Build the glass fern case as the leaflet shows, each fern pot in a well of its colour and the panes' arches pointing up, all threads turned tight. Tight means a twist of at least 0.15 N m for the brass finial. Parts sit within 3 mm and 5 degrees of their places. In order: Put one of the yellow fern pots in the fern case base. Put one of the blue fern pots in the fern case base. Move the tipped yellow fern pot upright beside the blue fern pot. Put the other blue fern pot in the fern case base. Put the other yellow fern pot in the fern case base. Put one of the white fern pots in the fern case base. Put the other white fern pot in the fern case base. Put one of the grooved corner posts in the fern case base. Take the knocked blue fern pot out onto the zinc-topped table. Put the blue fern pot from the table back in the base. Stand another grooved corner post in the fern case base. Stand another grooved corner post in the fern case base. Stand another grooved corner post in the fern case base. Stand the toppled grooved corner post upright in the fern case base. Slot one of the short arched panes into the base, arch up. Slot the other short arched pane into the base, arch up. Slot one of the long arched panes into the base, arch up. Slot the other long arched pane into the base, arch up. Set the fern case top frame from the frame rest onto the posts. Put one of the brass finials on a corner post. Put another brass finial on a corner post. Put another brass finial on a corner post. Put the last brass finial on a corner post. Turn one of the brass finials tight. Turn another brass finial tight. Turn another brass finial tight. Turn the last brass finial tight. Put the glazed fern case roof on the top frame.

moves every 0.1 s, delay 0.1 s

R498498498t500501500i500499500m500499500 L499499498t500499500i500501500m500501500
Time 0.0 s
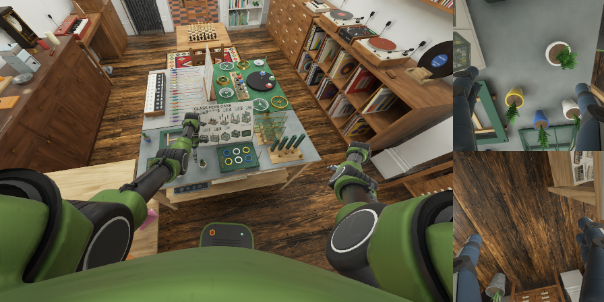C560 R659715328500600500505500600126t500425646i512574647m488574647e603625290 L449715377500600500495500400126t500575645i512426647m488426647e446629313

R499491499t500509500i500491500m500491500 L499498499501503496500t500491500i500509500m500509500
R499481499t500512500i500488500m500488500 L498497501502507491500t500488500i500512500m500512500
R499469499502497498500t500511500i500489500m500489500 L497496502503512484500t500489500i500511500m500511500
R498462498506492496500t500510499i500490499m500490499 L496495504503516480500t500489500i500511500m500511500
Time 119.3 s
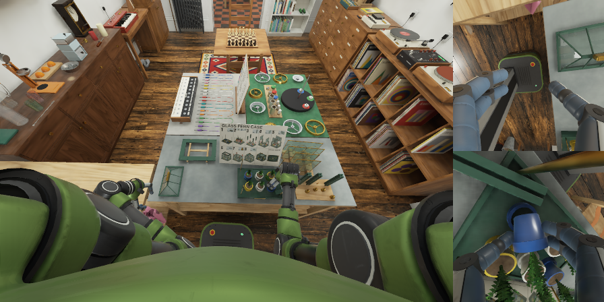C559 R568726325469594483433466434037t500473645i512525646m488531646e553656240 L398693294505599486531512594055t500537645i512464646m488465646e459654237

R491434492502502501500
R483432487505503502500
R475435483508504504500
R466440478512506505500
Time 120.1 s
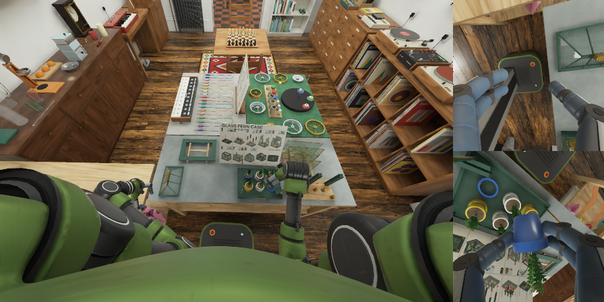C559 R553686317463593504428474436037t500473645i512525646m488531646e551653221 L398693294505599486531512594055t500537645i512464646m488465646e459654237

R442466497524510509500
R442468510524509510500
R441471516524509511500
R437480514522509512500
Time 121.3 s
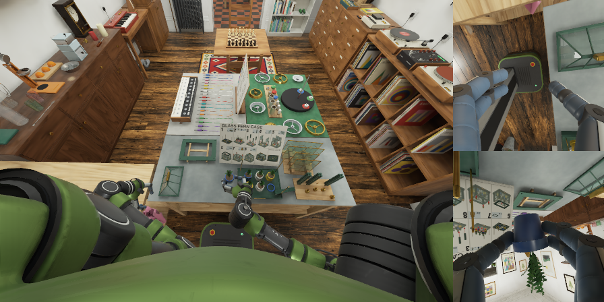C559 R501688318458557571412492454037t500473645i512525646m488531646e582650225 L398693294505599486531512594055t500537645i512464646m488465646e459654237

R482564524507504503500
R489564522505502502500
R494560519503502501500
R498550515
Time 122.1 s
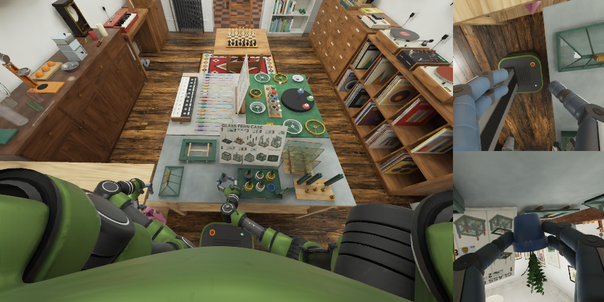C559 R494723330461547579409494459037t500473645i512525646m488531646e563655236 L398693294505599486531512594055t500537645i512464646m488465646e459654237

R501500499
hold
hold
R500502499 L500502499
R500509499e500509500 L500509499e500509500
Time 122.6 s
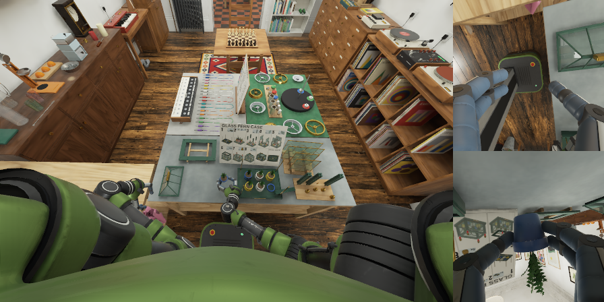C559 R494724331461547579409494459037t500473645i512525646m488531646e562655236 L398693294505599486531512594055t500537645i512464646m488465646e459654237

R500517499e500518500 L501517499e500518500
R500523499e501525499 L501523499e500526500
R500522500i500494499m500489498e501524499 L501522499e500525500
R500515500e501517499 L500516499e500517500
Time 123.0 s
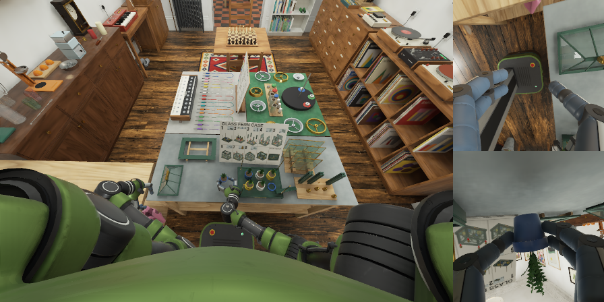C559 R494725330461547579409494459037t500473645i512525646m488531646e562654236 L398693294506599486531512594055t500537645i512464646m488465646e459653237

hold
hold
hold
R501501499500500501500
R501507500498500501500
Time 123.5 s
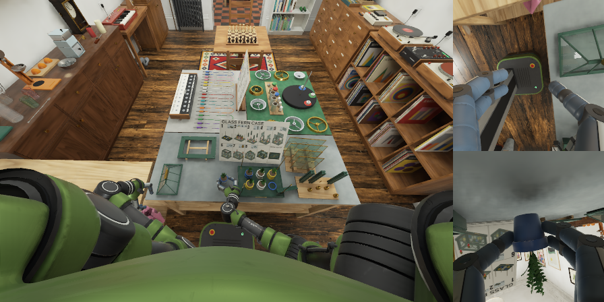C559 R494724331461547579409494459037t500473645i512525646m488530646e562655236 L398693294505599486531512594055t500537645i512464646m488465646e459654237

R501514500496500501500
R500517500
R500515500
R500509499
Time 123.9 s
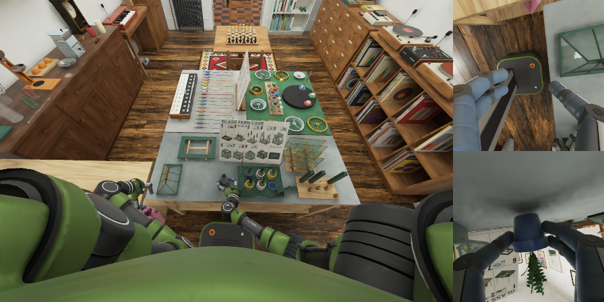C559 R494729331461549577409492459037t500473645i512525646m488530646e561655237 L398693294505599486531512594055t500537645i512464646m488465646e459654237

hold
hold
L501499500
hold
hold
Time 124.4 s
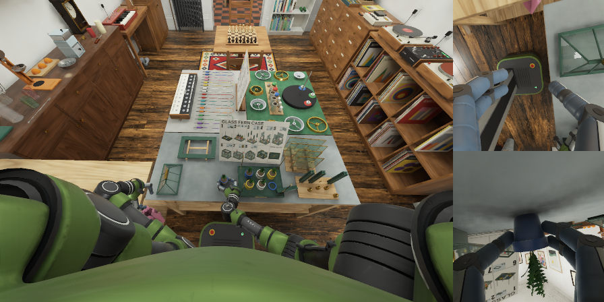C559 R494730331461549577409491459037t500473645i512525646m488530646e560656238 L398693294506599486531512594055t500537645i512464646m488465646e459654237

Rt500505499i500497500m500495499 L497501503500506503500t500504500i500496500m500495500
Rt500499500i500499500m500499500 L494503506499514507500
Rt500498500i500501500m500501500 L490504513499524513500i500496500
Rt500497500i500503500m500503500 L488505519499531516500
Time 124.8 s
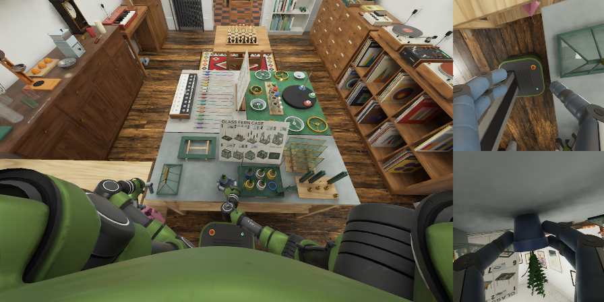C559 R494730331461549577409492459038t500473645i512525646m488531646e560656238 L397693294504599486533512594058t500538645i512463646m488463646e458654237

R500500500t500496500i500504500m500504500 L488504525499537519500
Rt500492500i500510500m500508500 L489503529499541519500
Rt500491500i500510500 L492501533499543519500
R501498499m500503500 L495500536499544519500
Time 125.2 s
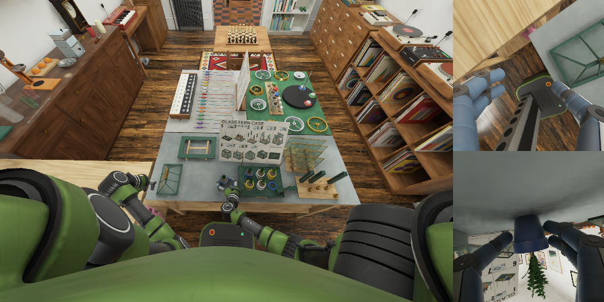C559 R494730331461550577409491459047t500468645i512530646m488535646e560656238 L392695302477597488565524572063t500540645i512460646m488460646e454655237

R501490499 L500499539499544518500
R501480499t500498501i500502500 L504498541499544518500
R501464499 L509497543499544517500
R501451499 L514496544499544516500
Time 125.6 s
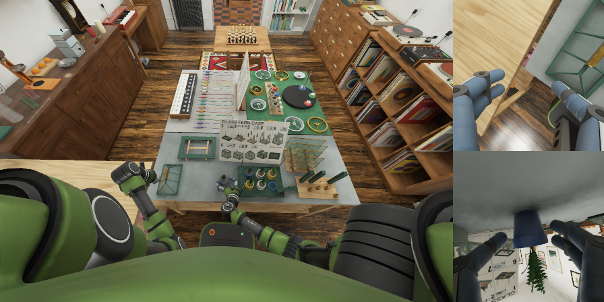C559 R495728331461550577409491459059t500461645i512537646m488539646e561655237 L391695315455589504585542533063t500540645i512460646m488460646e450655238

R502439499 L519496544498545515500
R504433499501501500500 L524496543498545514500
R508430499503503500500 L529496542498546514500
R513430499505505501500 L534497540497546513500
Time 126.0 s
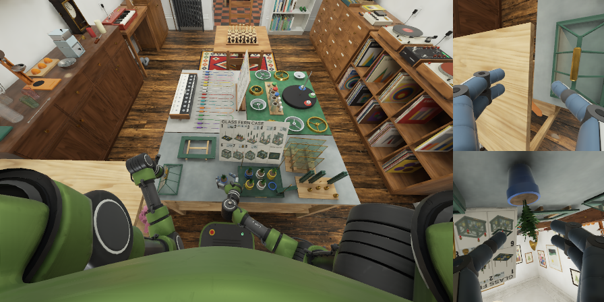C559 R495713331461550577409491459060t500461646i512538646m488539646e568654232 L395694329447581525583556493063t500540645i512460646m488460646e447656240

R520432498507508502500 L539498538497546513500
R527435497509511502500 L542498536496545513500
R535439496511514503500 L547499533496545513500
R541444495514516503500 L550499529495545512500
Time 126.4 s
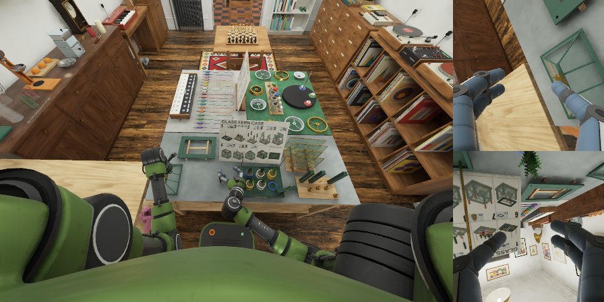C559 R501687330466545583406492466060t500461646i512538646m488539646e573653228 L408693345457574551554567449063t500540645i512460646m488460646e444656243

R548451494516519503500 L553500525495546512500
R553457492518522504500 L555501521494546512500
R558464491520524504500 L557503516493546512500
R561470490521526505500 L558503512493545512500
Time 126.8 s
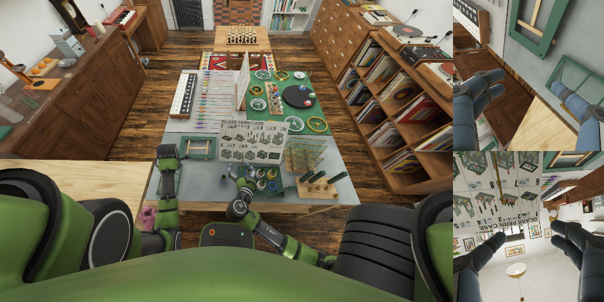C559 R516670329483530594402493484060t500461646i512538646m488538646e579651225 L425693355477573565510568427063t500540645i512460646m488460646e443656247

R563476489522527504500 L559504507492545512500
R565481488522528505500 L559505502491545512500
R566486486522528504500 L558506497491545513500
R566489485523528505500 L557506493490545513500
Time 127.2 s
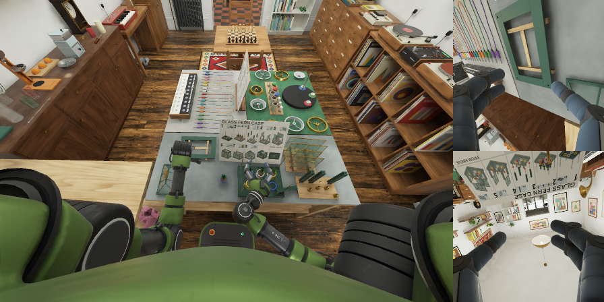C559 R537660326511507599401488511060t500461646i512538646m488538646e582649220 L446694358500577564462559429063t500540645i512460646m488460646e443656251

R566493484523529505500 L555506488490545513500
R566496484523529505500 L553506485489544514500
R566499483523530505500 L550506481489544514500
R566501482523530505500 L547507478488543515500
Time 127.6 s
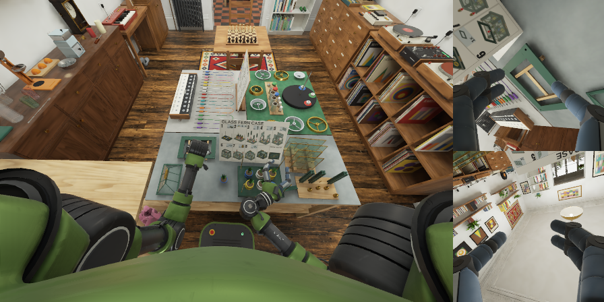C559 R560657321542483589410476537060t500461646i512538646m488538646e578648215 L465697355517585549423543453063t500540645i512460646m488460646e445656254

R566503481523530505500 L544506475488543516500
R566504480523529505500 L541505473487543516500
R566506479522529505500 L537505470487542517500
R566507479522529506500 L534504469487541518500
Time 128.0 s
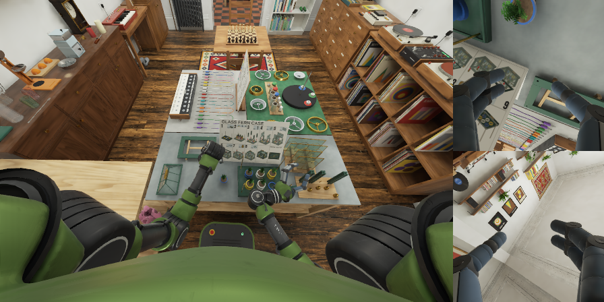C559 R580656316566467567426461554060t500461646i512538646m488538646e567650213 L478699348520593530404525488063t500540645i512460646m488460646e448655257

R566508478523530506500 L529504469487539518500
R565509477523530506500 L525505472488536517500
R565510475523529506500 L517511478491527513500
R564511473523529506500 L510516486495517508500
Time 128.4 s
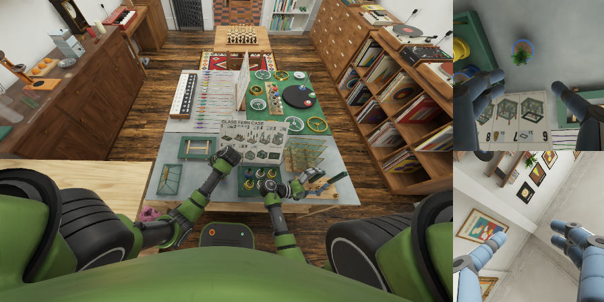C559 R605659307587458527451440563060t500461646i512538646m488538646e555653219 L490701337507600505407504536063t500540645i512460646m488460646e451655259

R563512472523529506500 L504514493
R562512470523529506500 L500508496499503501500
R561513468522528506500
R561514466522528506500 L499500499
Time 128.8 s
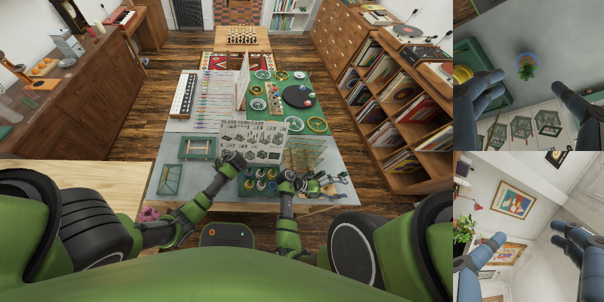C559 R626663297591461487475422557060t500461646i512538646m488538646e551655232 L493705333500600500413500549063t500540645i512460646m488460646e452655259

R559515463522527506500
R556515460522527506500
R549516457520524506500
R540516456518521505500
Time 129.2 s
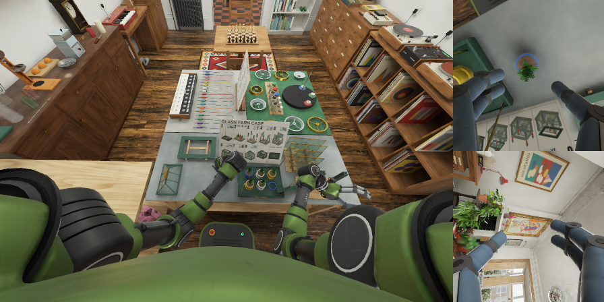C559 R646668284583474451496409541060t500461646i512538646m488538646e555656245 L493705333500600500413500550063t500540645i512460646m488460646e452655258

R526515460513515503500
R514512466509510502500
R504507478
hold
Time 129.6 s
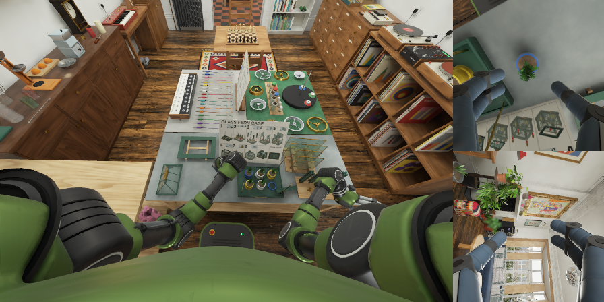C559 R656673271572487432506403525060t500461646i512538646m488538646e559655249 L492705333500600500413500550063t500540645i512460646m488460646e452655258

hold
hold
hold
hold
hold
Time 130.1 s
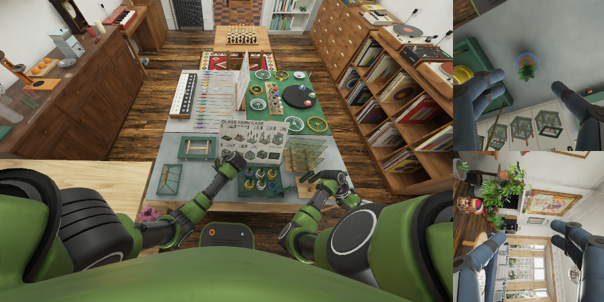C559 R656674268571489430507403523060t500461646i512538646m488538646e559655248 L493705333500600500413500550063t500540645i512460646m488460646e452655258

R498499498
hold
hold
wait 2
L499508498
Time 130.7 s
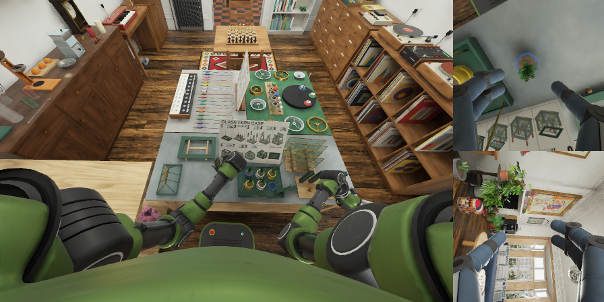C559 R656674268571489430507403523060t500461646i512538646m488538646e559656248 L493705333500600500413500550063t500540645i512460646m488460646e452655258

L499517497
L498529497
L498537498
L499540498
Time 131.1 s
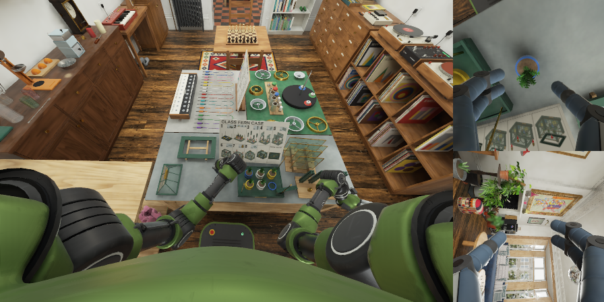C559 R656674268571489430507403523060t500461646i512538646m488538646e559656248 L492712333500600500413500550063t500540645i512460646m488460646e452655258

L499538499
L500531499
L499524499
L499514499
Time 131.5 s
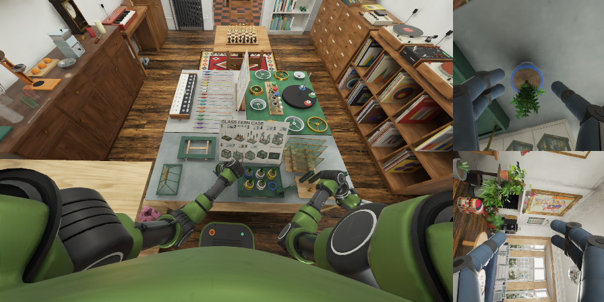C559 R656674268571489430507403523060t500461646i512538646m488538646e559656248 L492724332500600500413500550063t500540645i512460646m488460646e452655259

hold
R499499499
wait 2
Lt500492500i500508500m500508500
Lt500488500i500512500m500512500
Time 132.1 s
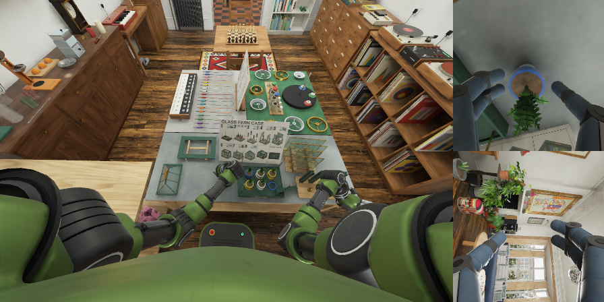C559 R656674268571489430507403523060t500461646i512538646m488538646e559656248 L492727332500600500413500550063t500540645i512460646m488460646e452655259

Lt500488500i500512500m500512500
Lt500489500i500512500m500512500
Lt500498500i500502500m500501500
Lt500495499i500504499m500502500
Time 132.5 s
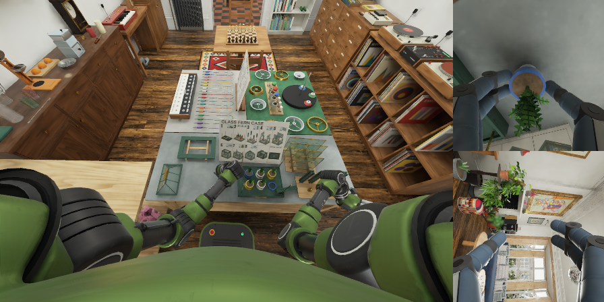C559 R656674268571489430507403523060t500461646i512538646m488538646e559656248 L492726332500600500413500550041t500530646i512471647m488471647e452655259

Lt500491497i500507498m500505498
Lt500490497m500507498
Lt500489497i500510498m500509498
hold
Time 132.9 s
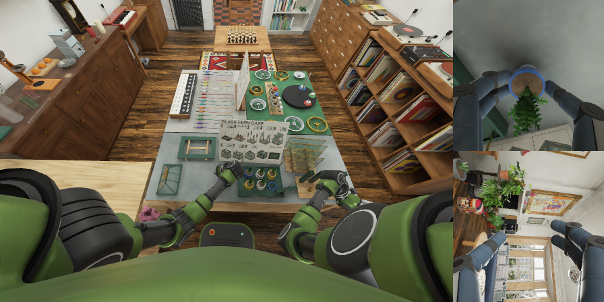C559 R656674268571489430507403523060t500461646i512538646m488538646e559656248 L492727332500600500413500550041t500528645i512470647m488471646e452655259

hold
L499491499
L500481499
L501465499500501500500
L503453499500502500500
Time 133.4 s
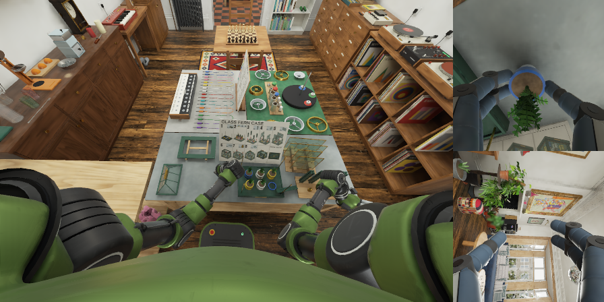C559 R656674268571489430507403523060t500461646i512538646m488538646e559656248 L492723332500600500413500550040t500528645i512471647m488471646e452655259

L508442498500506500500
L513437497500509500500
L520435496500514500500
L526436496500519500500
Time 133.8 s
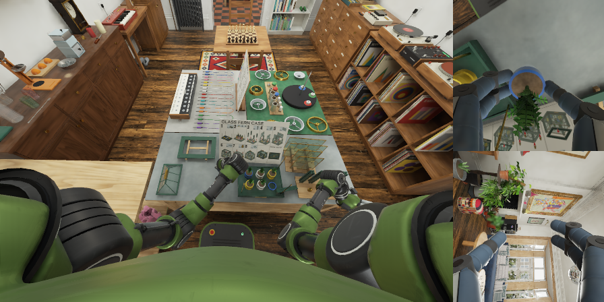C559 R656674268571489430507403523060t500461646i512538646m488538646e559656248 L496705332500600500417500556040t500528645i512471647m488472646e452655258

L533439495499524500500
L538442494499528500500
L544448493500531500500
L547454492500534500500
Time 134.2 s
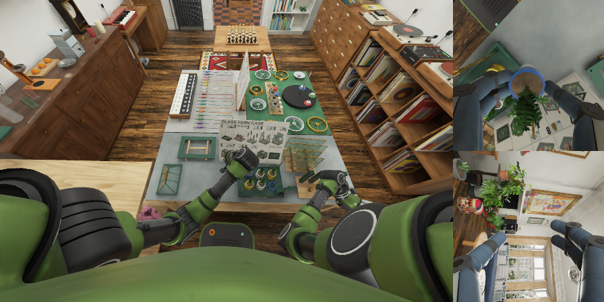C559 R656674268571489430507403523060t500461646i512538646m488538646e559656248 L505687331500600500432500573040t500528645i512471647m488472646e457654261

L550462492500536500500
L550468492500537500500
L550475492500537499500
L550480492500536499500
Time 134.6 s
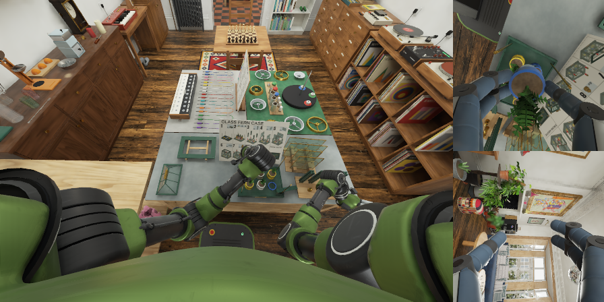C559 R656674268571489430507403523060t500461646i512538646m488538646e559656248 L523672328499600500471500596040t500528645i512471647m488472646e464652264

L550486492500536499500
L551492492500536499500
L551500491500536499500
L551507492500536499500
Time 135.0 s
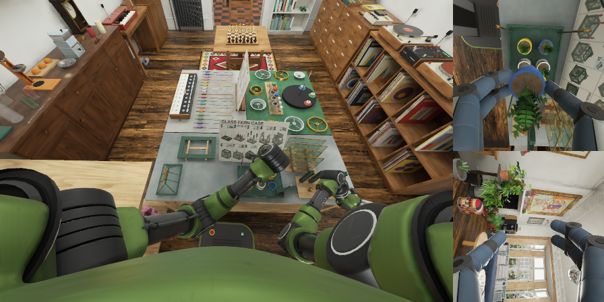C559 R656674268571489430507403523060t500461646i512538646m488538646e558656248 L541668326499600500513500599040t500528645i512471647m488472646e472649266

L550519492500536499500
L548530492500535499500
L543544493499532499500
L536554493499527499500
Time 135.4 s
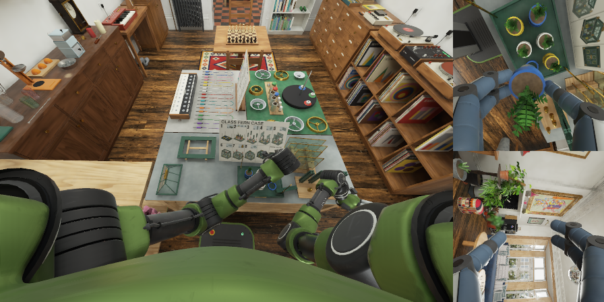C559 R656674268571489430507403523060t500461646i512538646m488538646e558656248 L558674324499600500552501586040t500528645i512471647m488472646e477647268

L527562495500520498500
L519565496500514498500
L511564497500509498500
L505559497500505499500
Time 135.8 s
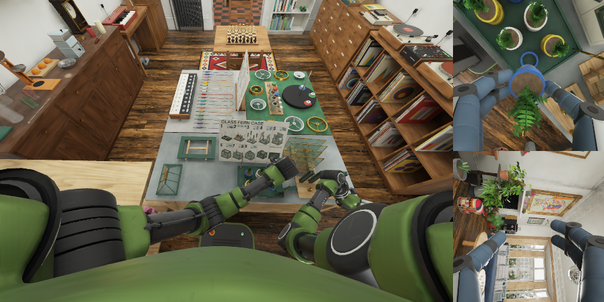C559 R656674268571489430507403523060t500461646i512538646m488538646e558656248 L567694322499600500570501571040t500528645i512471647m488472646e480646268

L501548498
L499536499
L498521499500500499500
L498510499
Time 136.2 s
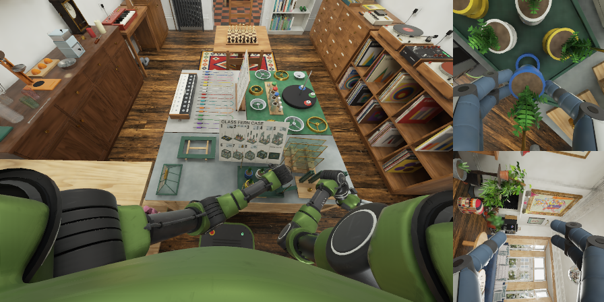C559 R656674268571489430507403523060t500461646i512538646m488538646e558656248 L569710322499600500573501569040t500528645i512471647m488472646e480645268

hold
hold
hold
L499507499501500501500
L499514500501500502500
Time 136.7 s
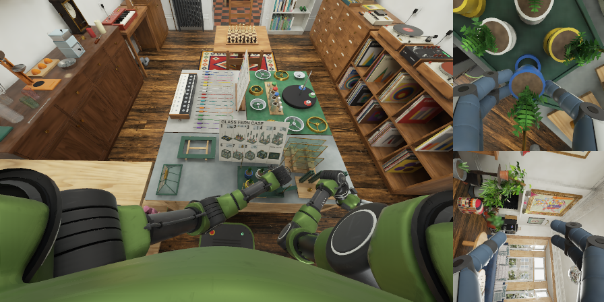C559 R656674268571489430507403523060t500461646i512538646m488538646e558656248 L568712322500600500573500569040t500528645i512471647m488472646e480645268

L499518499501500503500
L499517499
L499515499
L499513499
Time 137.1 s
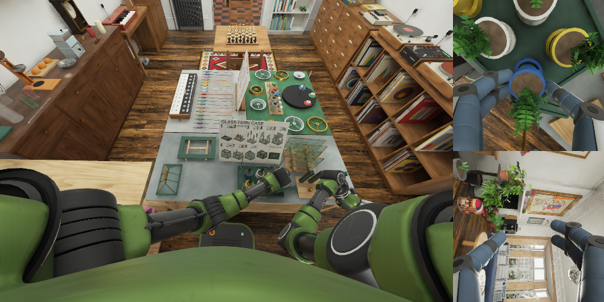C559 R656674268571489430507403523060t500461646i512538646m488538646e558656248 L568716322497600500573502569040t500528645i512471647m488472646e482644269

L499509499
hold
hold
hold
